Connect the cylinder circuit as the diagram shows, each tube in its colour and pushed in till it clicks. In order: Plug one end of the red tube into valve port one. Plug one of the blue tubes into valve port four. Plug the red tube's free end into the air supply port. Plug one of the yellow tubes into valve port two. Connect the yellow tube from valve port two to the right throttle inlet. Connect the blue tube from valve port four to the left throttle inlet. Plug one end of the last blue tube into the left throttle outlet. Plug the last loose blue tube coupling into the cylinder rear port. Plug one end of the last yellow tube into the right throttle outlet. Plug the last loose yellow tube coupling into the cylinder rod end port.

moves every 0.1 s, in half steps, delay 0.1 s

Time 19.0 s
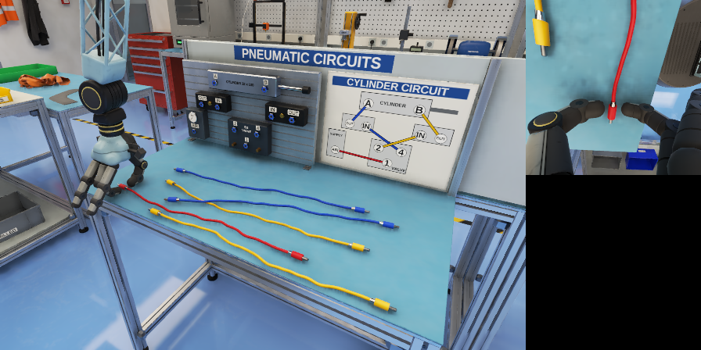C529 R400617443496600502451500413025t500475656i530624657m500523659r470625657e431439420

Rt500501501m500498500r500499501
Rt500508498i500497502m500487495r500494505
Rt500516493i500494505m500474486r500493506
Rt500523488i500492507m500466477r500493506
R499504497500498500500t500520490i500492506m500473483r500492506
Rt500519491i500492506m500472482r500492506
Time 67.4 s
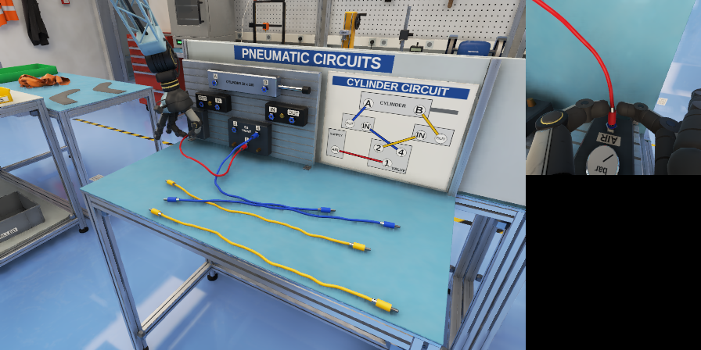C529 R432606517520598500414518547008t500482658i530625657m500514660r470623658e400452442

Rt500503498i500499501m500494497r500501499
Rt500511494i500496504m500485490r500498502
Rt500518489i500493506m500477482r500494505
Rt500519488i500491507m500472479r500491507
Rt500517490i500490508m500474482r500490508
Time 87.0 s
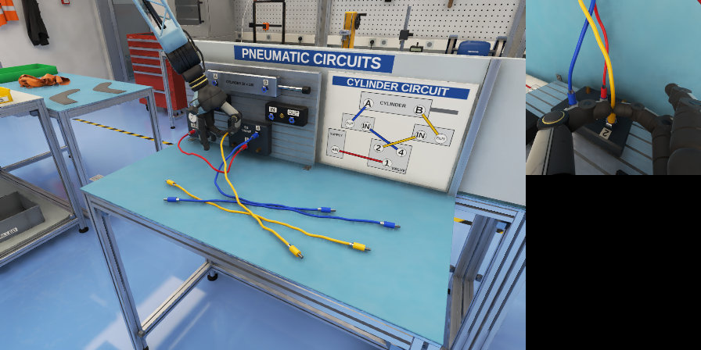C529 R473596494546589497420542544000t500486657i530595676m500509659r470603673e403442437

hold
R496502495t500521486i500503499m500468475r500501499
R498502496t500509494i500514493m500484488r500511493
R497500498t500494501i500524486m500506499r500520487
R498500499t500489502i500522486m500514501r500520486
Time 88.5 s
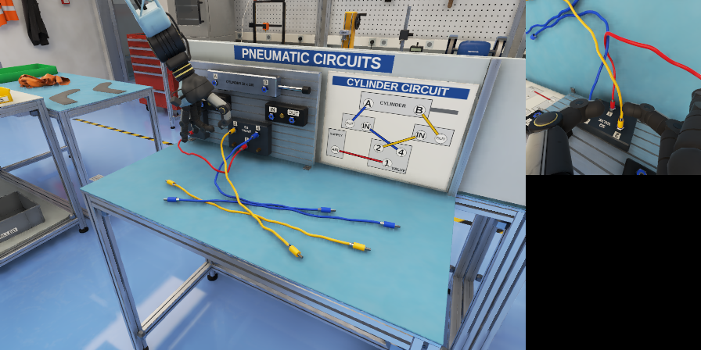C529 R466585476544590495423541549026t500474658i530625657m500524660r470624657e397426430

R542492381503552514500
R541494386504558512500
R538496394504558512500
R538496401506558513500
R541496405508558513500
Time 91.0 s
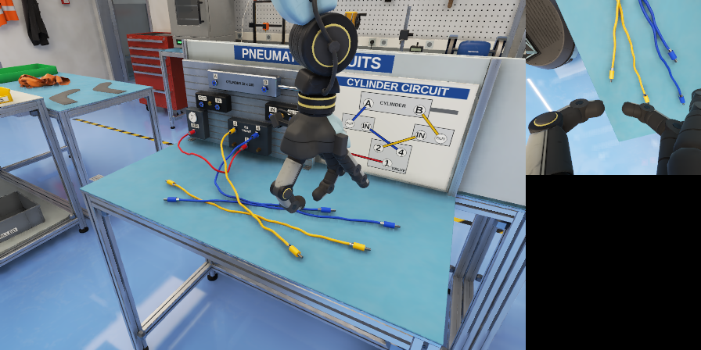C529 R521582371500600500579500561026t500474658i530625657m500524660r470624657e459417359

R494528506498502499500
R486558515
R477586521497500498500
R477596521495498497500
R476596518
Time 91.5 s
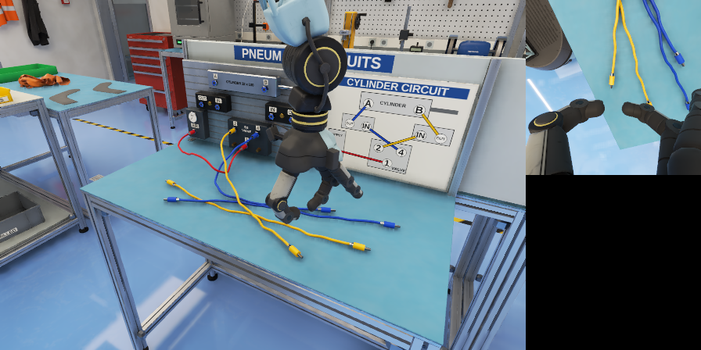C529 R519592374501600499580500560026t500474658i530625657m500524660r470624657e462423363

R482588517498500496500
R489574510
R493562503
R497548501
R500536500
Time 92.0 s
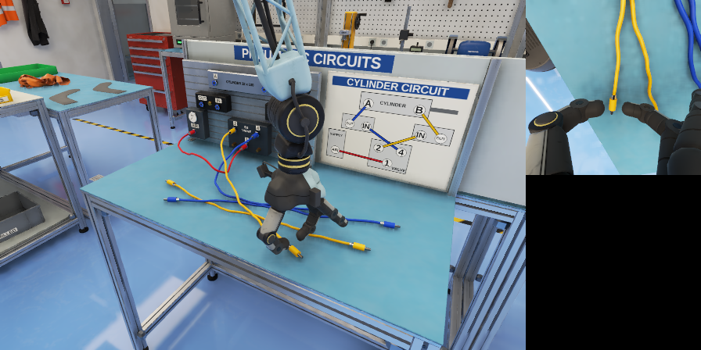C529 R515613377502600497579500561026t500474658i530625657m500524660r470624657e469438371

R500520500
R500506500498500499500
hold
hold
Rm500499501
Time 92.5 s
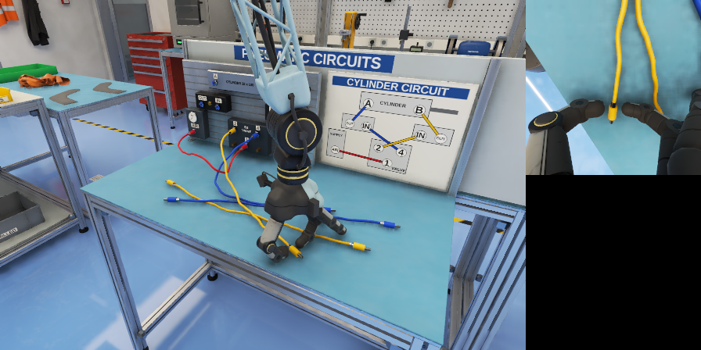C529 R515617377503600496579500561025t500474657i530625657m500523659r470624657e470441373

Rt500504501m500496501
R500506500
Rm500496501
Rt500503501m500496501
Rt500503501m500496501
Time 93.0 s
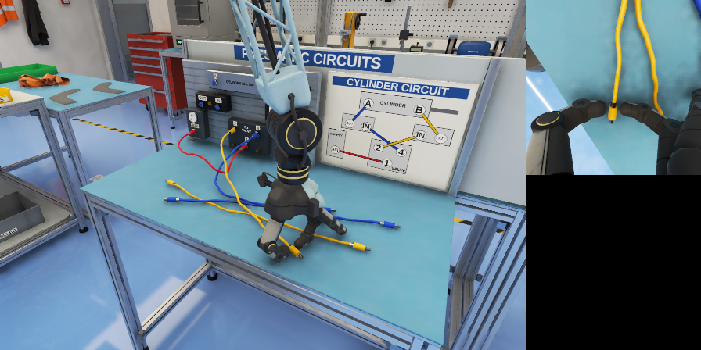C529 R515617377503600496580500561018t500478657i530625657m500519659r470624657e470441373

Rm500496501
Rt500503500m500496500
Rt500503500m500496500
R499504502t500504501m500499501
R497484501t500507496i500497503m500487493r500499501
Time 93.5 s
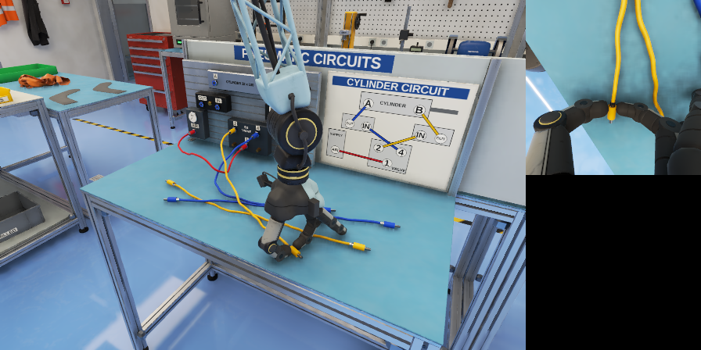C529 R515617377503600496580500561010t500481657i530625657m500514659r470624657e470441373

R498460503t500515490i500493506m500474482r500495504
R496430514500492500500t500522484i500493506m500465471r500491507
R492408523500482500500i500492506m500467473r500492507
R489394536500464500500t500522486i500492506m500465473r500492506
R489388543498452499500i500492506r500492506
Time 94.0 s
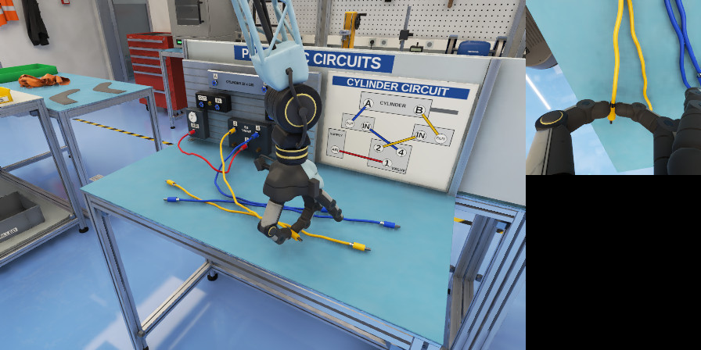C529 R514605379503600497576500565004t500484656i530618663m500511658r470617663e464431372

R487396546498442499500i500492505r500492505
R484408550498440499500i500492505r500492505
R483426556500440500500i500492505r500492505
R483440563500440500500i500492505r500492504
R480454571498440499500i500492504r500494503
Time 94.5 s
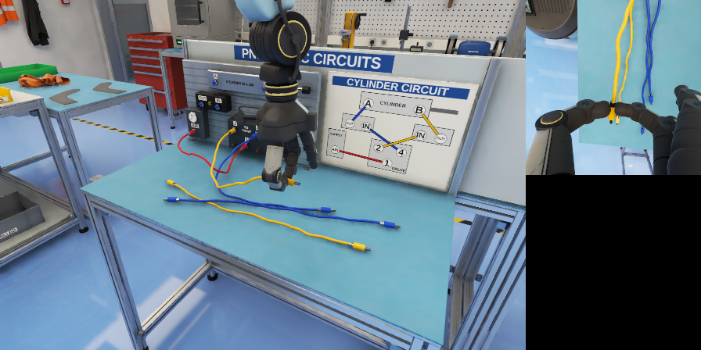C529 R511581391506600498537499593004t500484656i530606671m500511659r470606671e452413369

R479462572498440499500
R477470576500440500500r500495502
R478476574500440500500i500496502
R478482577501440498500
R476486580501440498500
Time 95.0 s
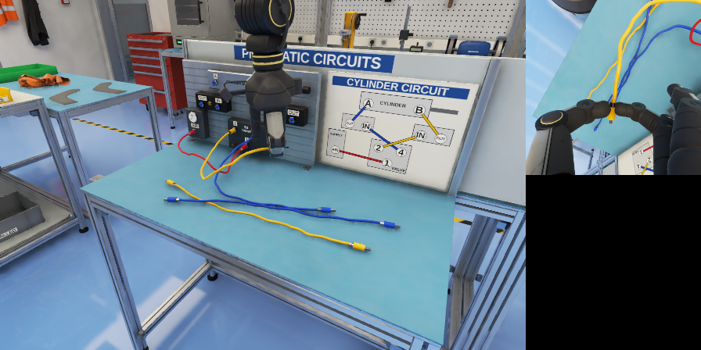C529 R506571409507600501484500599004t500484656i530598675m500511659r470597675e447408369

R475492582501440498500
R476496585503440499500
R473498592503440499500
R472498598503440499500
R473500611503442499500
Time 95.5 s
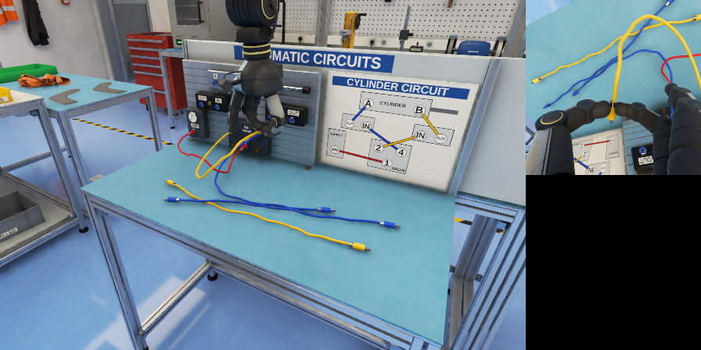C529 R500569431507600505436500577004t500484656i530595677m500511659r470596676e448411371

R474506620503448499500
R484518619503464499500
R495528609503480499500
R511536589501492498500
R526540567
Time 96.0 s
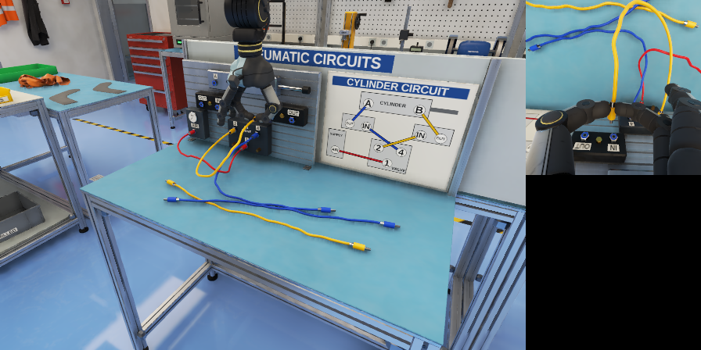C529 R495572459505599509412500547004t500484656i530595677m500511659r470596676e453422382

R529530550
R526516541
R517502525503500499500
R506500509
hold
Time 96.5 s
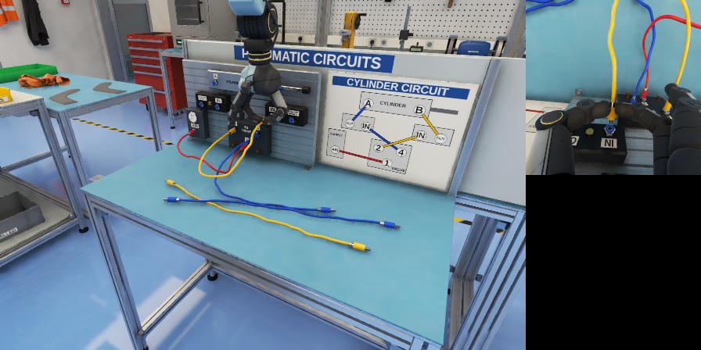C529 R501578472505599509411500546004t500484656i530595677m500511659r470596676e456433390

hold
hold
hold
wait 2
R501494503
R504490505
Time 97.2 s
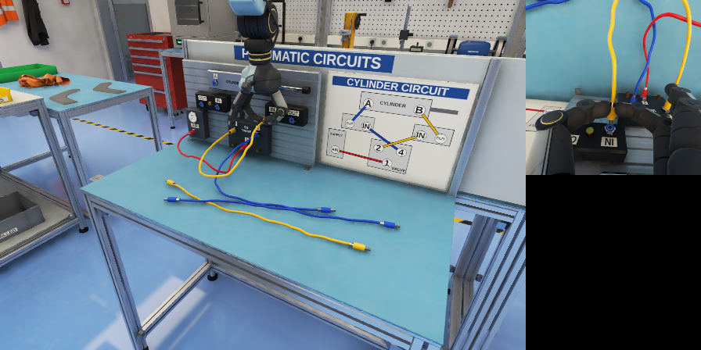C529 R501578472505599510411500546004t500484656i530595677m500511659r470596676e456433390

R505492508
R505498508
R505504508
R503506507
R503506507
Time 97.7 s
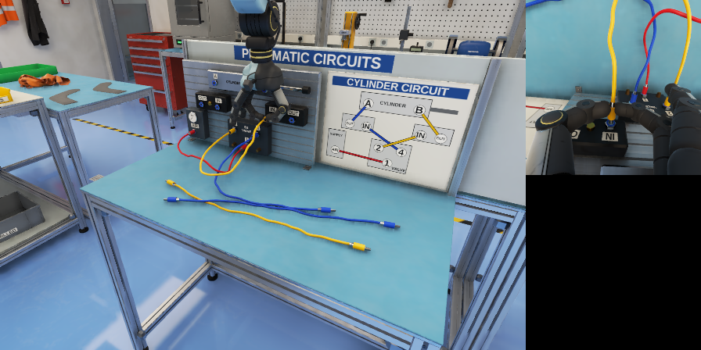C529 R502577474505599510411500546004t500484656i530595677m500511659r470596676e456434390

R503502509
R507500512
R507498514
R507498514
R507498512
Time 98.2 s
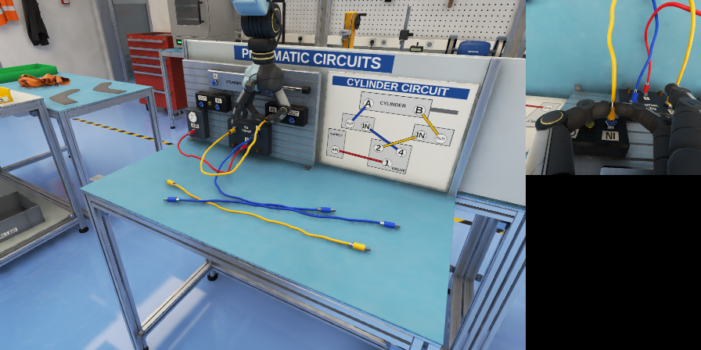C529 R503578476505599509411500546004t500484656i530595677m500511659r470596676e457436392

R502498504
R500498500
hold
R500498500
hold
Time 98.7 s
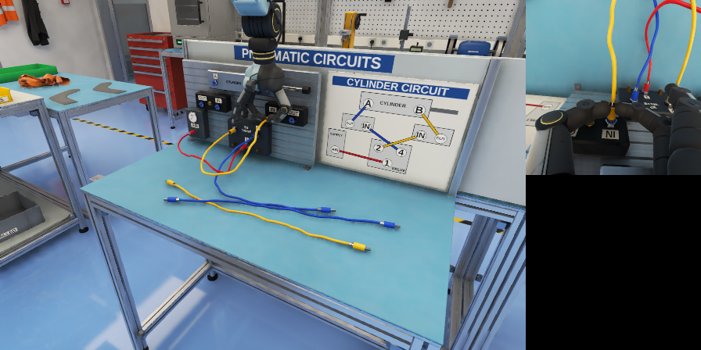C529 R503578477505599510411500546004t500484656i530595677m500511659r470596676e457436392

hold
Rt500512494m500480488
R498498499t500500499m500499500
Rt500499500
Rm500500499
Rt500500499m500500499
Rt500499499m500500499
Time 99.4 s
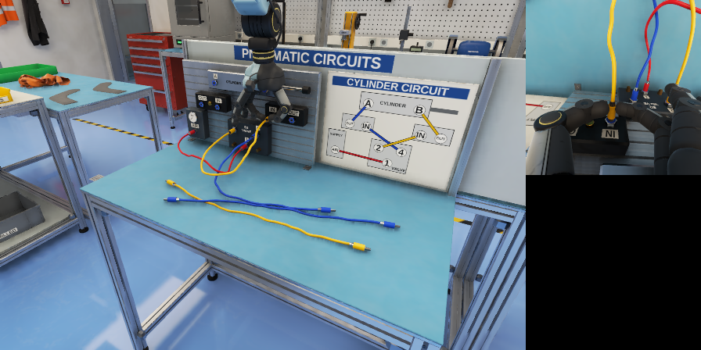C529 R503578477505599510411500546008t500481657i530595677m500513660r470596676e457436392

Rt500496499i500502499m500504499r500502499
Rt500493500i500516491m500508499r500514492
Rt500494501i500519489m500508500r500520488
Rt500498501i500519488m500505501r500520488
Rt500501501i500516489m500501501r500516489
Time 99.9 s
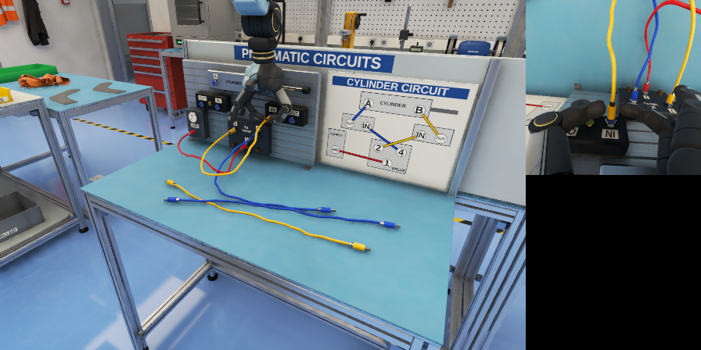C529 R503578476505599510411500546021t500476657i530609669m500520659r470610668e457436392

Ri500512491r500510492
Rr500506495
Ri500503497r500504497
hold
hold
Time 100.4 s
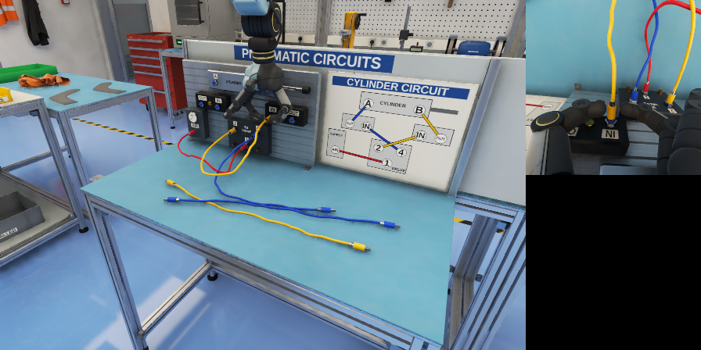C529 R503578476505599510411500546020t500477658i530623659m500521660r470625657e457436392

R498502496499500494500i500504496
R495506492497502483500
R493506493498504482500i500505496r500501499
R492504497
hold
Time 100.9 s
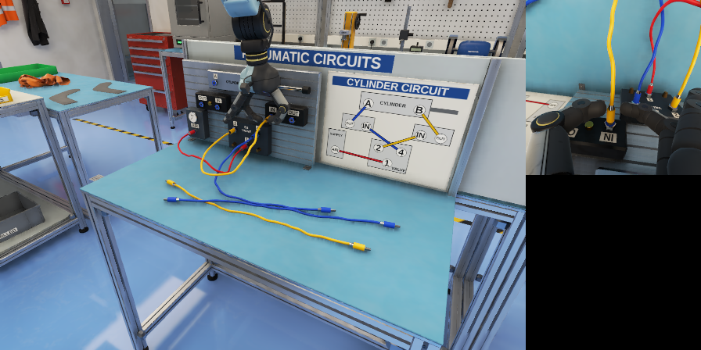C529 R502579475514599508412508548020t500477658i530623658m500521660r470624658e452433396

Ri500501499
Rr500502498
hold
hold
Rt500503500m500497500r500502498
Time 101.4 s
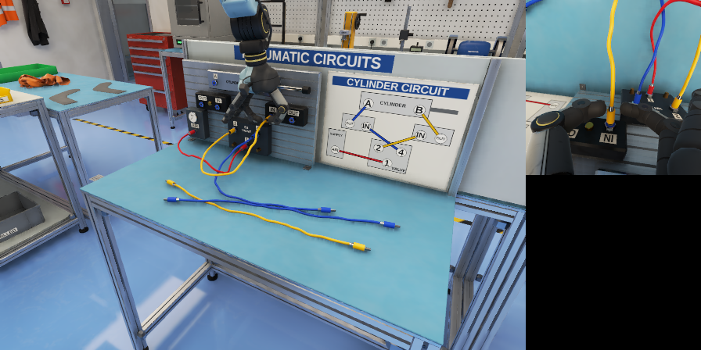C529 R502579475514599508413508548020t500477658i530625657m500521660r470623659e451432396

Rt500505500m500495500r500502498
Rm500495500
Rt500504500m500495500
Rt500498500m500495500
Rm500495500
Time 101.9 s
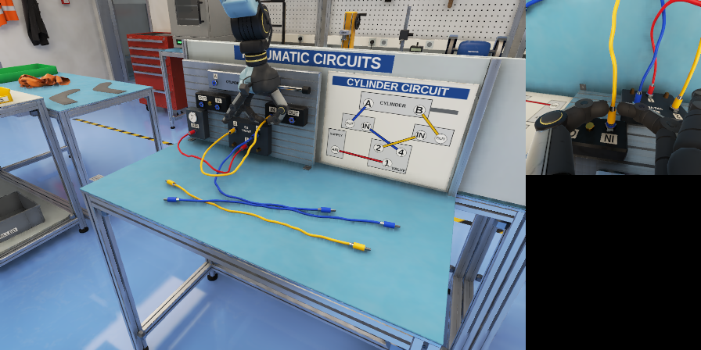C529 R503579475514599508413508548010t500481658i530625657m500515660r470622659e451432396

Rm500495500
Rt500504498i500498501m500494497r500502498
Rt500512494i500495505m500486490r500498501
Rt500513493i500493506m500484488r500494505
Rt500513494i500492506m500483489r500492506
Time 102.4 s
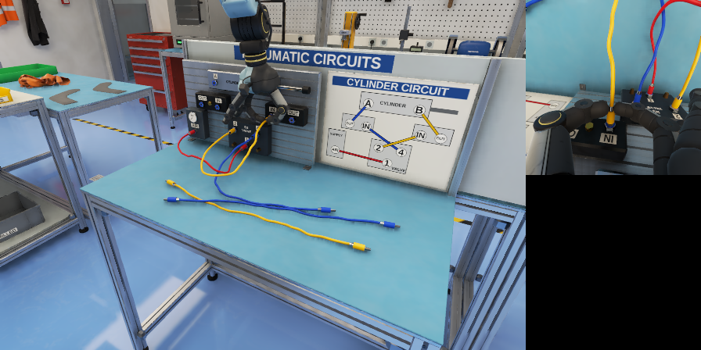C529 R502579475514599508413508548005t500482657i530622659m500510659r470619662e451432396

Rt500512494i500492506r500494505
Rt500514493i500492506m500479487r500495503
Rt500517491i500492505m500475484r500498501
Rt500519489i500492505m500472480r500498501
R501496503t500521487i500492505m500469476r500494503
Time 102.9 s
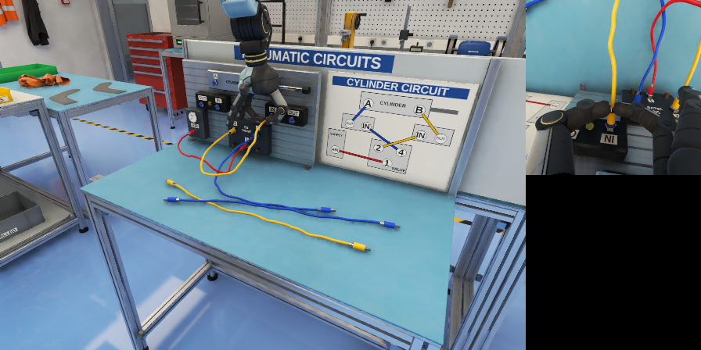C529 R503579475514599508413508548003t500484657i530610668m500510659r470609669e451432396

R505496508t500523484i500492505m500466472r500494504
R510496518t500523484i500492505m500465472r500494504
R515498529i500493504r500494503
R519498536i500495502r500498501
R517498533
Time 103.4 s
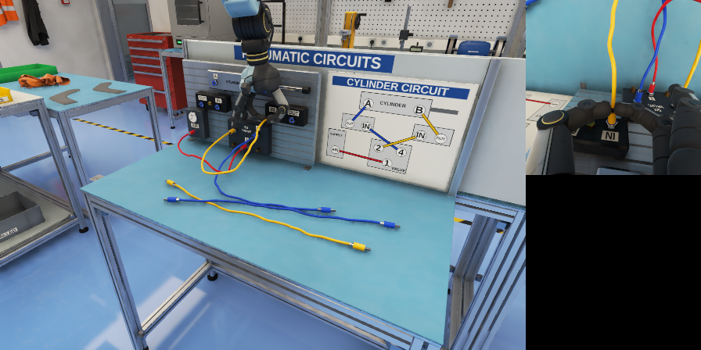C529 R504579476514599508413508548001t500485656i530599675m500510658r470600674e451433397

R518498535i500498501r500499500
R514498526i500498501
R506498513
R501500503r500497501
R497500498
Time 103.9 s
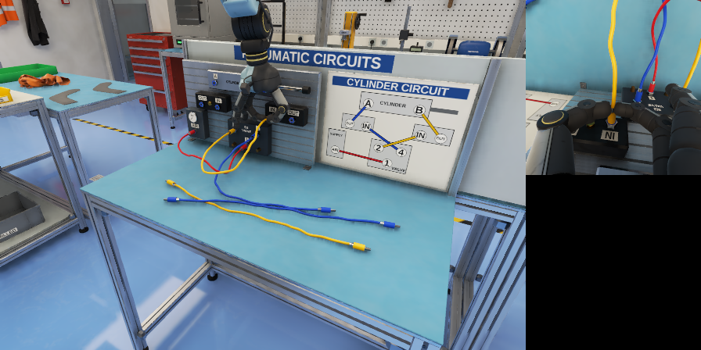C529 R503578476515599509413509548001t500485656i530595676m500510658r470599675e451433397

R496498495t500523485r500496501
R494500494
R494500494
hold
hold
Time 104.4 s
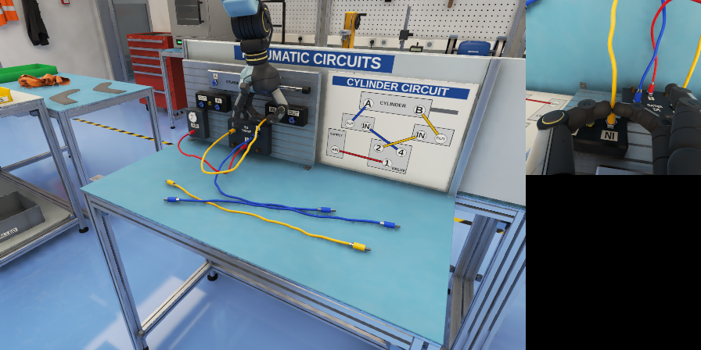C529 R503578476514599509413508548000t500485657i530595676m500509659r470594676e451432396

R499502502
R503502509
R506500513
R508500517
hold
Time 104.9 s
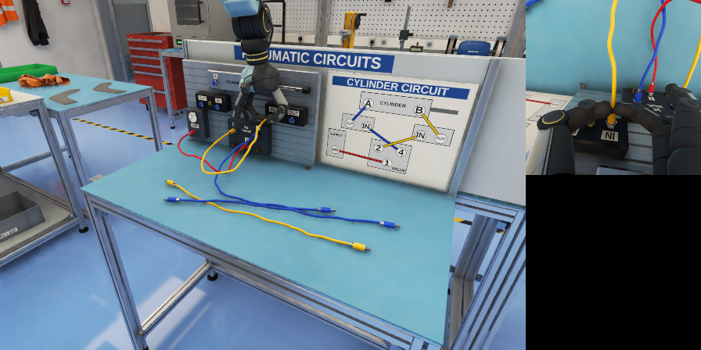C529 R503578476514599508413508548001t500485657i530595676m500509659r470594676e451433397

R507500514
R503500507
R500500500
R500500500
hold
